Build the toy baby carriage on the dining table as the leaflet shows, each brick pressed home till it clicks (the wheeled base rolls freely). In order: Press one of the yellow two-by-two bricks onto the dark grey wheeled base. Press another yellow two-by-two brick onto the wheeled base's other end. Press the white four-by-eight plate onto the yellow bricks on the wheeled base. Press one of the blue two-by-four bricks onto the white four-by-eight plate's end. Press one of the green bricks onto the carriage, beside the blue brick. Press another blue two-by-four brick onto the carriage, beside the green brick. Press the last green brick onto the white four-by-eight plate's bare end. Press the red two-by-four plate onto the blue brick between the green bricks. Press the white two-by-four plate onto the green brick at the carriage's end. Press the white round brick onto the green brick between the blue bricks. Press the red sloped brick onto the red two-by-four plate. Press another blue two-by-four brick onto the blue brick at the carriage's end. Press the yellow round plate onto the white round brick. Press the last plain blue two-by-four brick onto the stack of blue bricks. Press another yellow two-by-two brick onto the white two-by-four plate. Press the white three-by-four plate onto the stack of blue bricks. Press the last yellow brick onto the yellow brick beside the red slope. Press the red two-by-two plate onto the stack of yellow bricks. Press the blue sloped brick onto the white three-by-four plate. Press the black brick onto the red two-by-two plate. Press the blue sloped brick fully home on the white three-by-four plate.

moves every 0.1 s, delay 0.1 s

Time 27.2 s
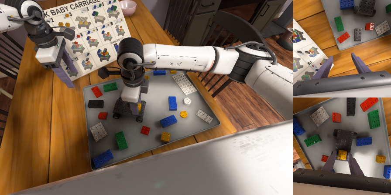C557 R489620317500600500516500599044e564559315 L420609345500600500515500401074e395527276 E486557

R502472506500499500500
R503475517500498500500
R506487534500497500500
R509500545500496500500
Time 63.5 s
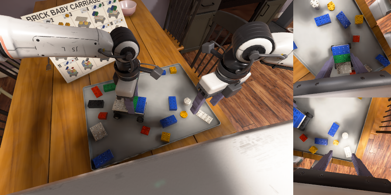C557 R551608310500600500592500540076e622543285 L486615317500600500485500401062e420525288 E486557

hold
R499501500 L500499500
R494503499 L500492500
R488506497 L499482501
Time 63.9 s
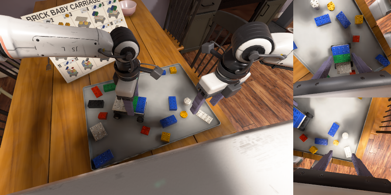C557 R550608310500600500592500540076e622544285 L485614317500600500485500401076e420524288 E486557

R479510496 L496473503500502500500
R470514495 L492470505500505500500
R463518493 L482480512500511500500
R460519492 L472493519500516500494
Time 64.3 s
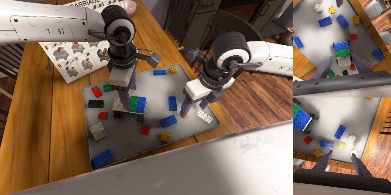C557 R540613308500600500592500540076e615549292 L483603319500600500479500402076e418519286 E486557

R462518493500500500500e465518523 L466501522500519500500
R467516494 L466503522500519500500
R475511496500500500500 L466504522500519500500
R484507497 L467505522500520501500
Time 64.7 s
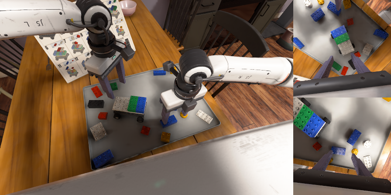C557 R524620305500600500592500539076e600558302 L469603328500600500454500411070e411521284 E486557

R492504499 L466504522500520501500
L467504522500519500500
L467504522500519500500
L467504522501520500500
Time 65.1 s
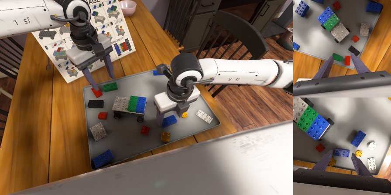C557 R521622305501600500592499539076e596560304 L454605338500600499430500429070e406524282 E486557

L467504522501520500500
L466504522500519501500
L467503522500519501500
L469504521501519500500
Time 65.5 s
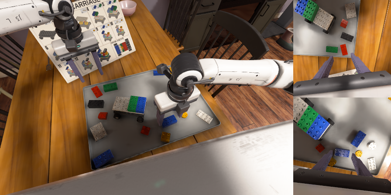C557 R521622305500600500592500540076e596560304 L439606348500600499412500452070e405528282 E486557

L474503517501515500500
L481502513501511501500
L491501507500506501500
L497501502
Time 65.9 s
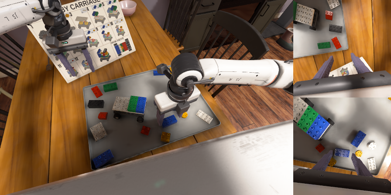C557 R521622305500600500592500540076e596560304 L429608355500600499404500471070e408531283 E486557

hold
L500500500501500500500
hold
hold
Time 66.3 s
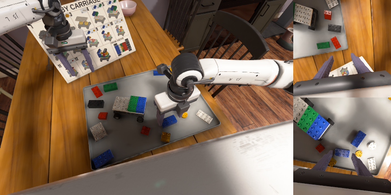C557 R521622305500600500592500540076e596560304 L429608355500600500404500471070e407531283 E486557

R500507500
R500514500
R500516500
R500515500
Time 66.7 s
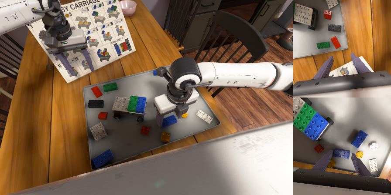C557 R521626305500600500592500539076e596561304 L429608355500600500404500471070e407531283 E486557

R500509500
R500503500
hold
R500500500500500500460
R500500500500500500460
R500500500500500500460
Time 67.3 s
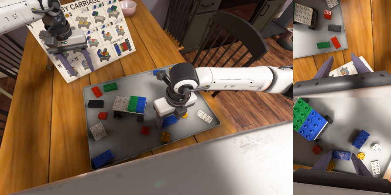C557 R521629305500600500592500540076e596563303 L429608355500600500404500471070e407531283 E486557

hold
R500500500500500500460
R500500500500500500490
R500498500500500500490
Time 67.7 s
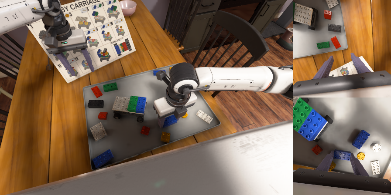C557 R521629305500600500592500540062e596563303 L429608355500600500404500471070e407531283 E486557

R500491500500500500490
R499482501500499500500
R492471502500495500500
R484463504500490500500
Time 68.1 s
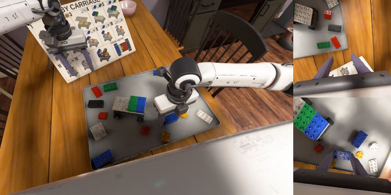C557 R521623305500600500591500541062e596561304 L429608355500600500404500471070e407531283 E486557

R477461507500486500500
R473463508499483500500e470477521
R471470509500481500500e470473520
R471479509500481500500e470479516
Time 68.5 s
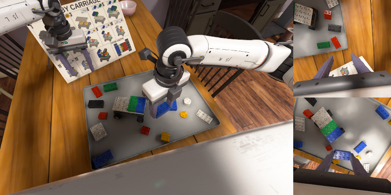C557 R510607308500600500580500560062e586555311 L429608355500600500404500471070e407531283 E486557

R471488509500481500500
R471494510500481501500
R470498509500481501500
R470500509500481501500
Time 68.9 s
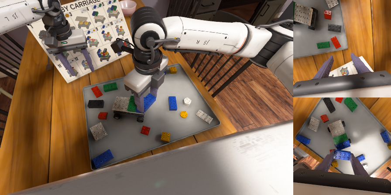C557 R498602312500600499559500581062e573548317 L429608355500600500404500471070e407530283 E486557

R470500509501481500500
R471500509501481500500
R471501509500481501500
R472504509500482501500
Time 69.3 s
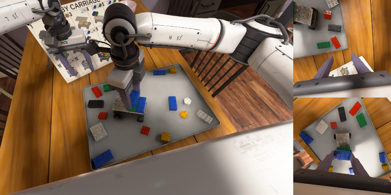C557 R485602316501600500533500594062e560546319 L429608355500600500404500471070e407530283 E486557

R478512507501486501500
R486520505501491501500
R493521502500496501500
R498518500
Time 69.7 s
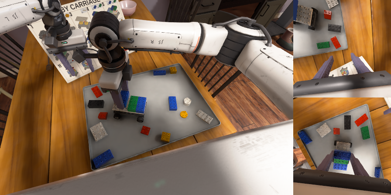C557 R476608319500600500515500599062e551547318 L429608355500600500404500471070e407530283 E486557

R500510500
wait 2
R500500500
hold
R502502500
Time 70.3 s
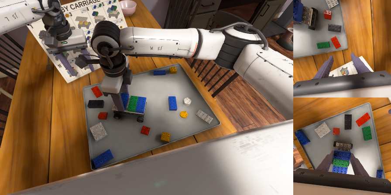C557 R476612319500600500515500599062e551550318 L429608355500600500404500471070e407531283 E486557

R503503500
R503503500
R502501499
hold
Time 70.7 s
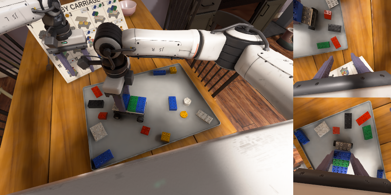C557 R477613319500600500515500599062e552550318 L429608355500600500404500471070e407531283 E486557

R501501500
hold
R501502500
R500503500
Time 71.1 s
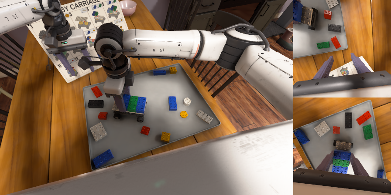C557 R478613319500600500515500599062e553550318 L429608355500600500404500471070e407531283 E486557

R500504500
R500506500500500499500
R501510499
R501512499499500499500
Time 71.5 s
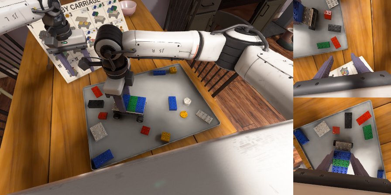C557 R477614319500600500515500599062e552551318 L429608355500600500404500471070e407531284 E486557

R502514499
hold
hold
R502507499
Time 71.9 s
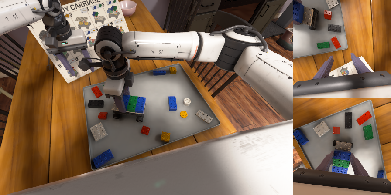C557 R477615319500600500515500599062e552551318 L429608355500600500404500471070e407531284 E486557

R502502499500500500500
R501501500
hold
hold
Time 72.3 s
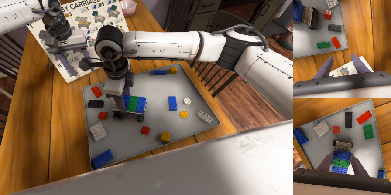C557 R478614319500600500515500599062e553551318 L429608355500600500404500471070e407531283 E486557

hold
R500501500500500500514
hold
hold
hold
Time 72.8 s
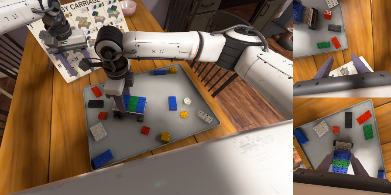C557 R478615319500600500515500599062e553551318 L429608355500600500404500471070e407530283 E486557

hold
hold
R500498500
R500492500
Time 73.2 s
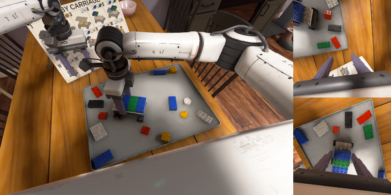C557 R478615319500600500515500599076e553551318 L429608355500600500404500471070e407530283 E486557

R500483500 L501501500
R503474500500498500500 L507504498
R510470499500496500500 L516508497
R527479498500491500500 L528515495
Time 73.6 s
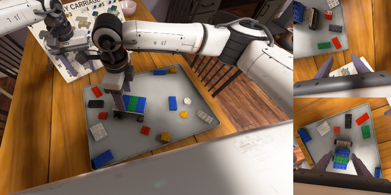C557 R479606319500600500513500599076e553548318 L431609354500600500404500471070e407531283 E486557

R544491496500485500496 L538520492
R552498495500483500500 L543523491
R553502495499482499500 L542522492e518508507
R552508495499482499500 L533517494e517506507
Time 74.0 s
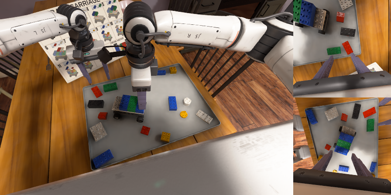C557 R497602317499600501492499600076e569545318 L447618351500600500404500471070e412534285 E486557

R552513495500483499500 L521511496e511504504
R551516495500483499500 L510505498
R550517496499483499500 L503501499
R550518495499483499500
